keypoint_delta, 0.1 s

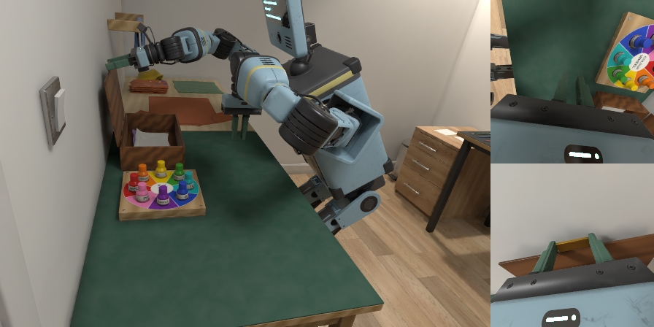R -417 242 1121, -92 30 -25, -26 -1 97, 60. L 20 372 933, 0 100 0, -97 0 -26, 15. Base. Camera 551, 5 44 89, 99 -11 0

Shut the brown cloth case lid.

R513497505499503508503503488 L500500500 B500500500
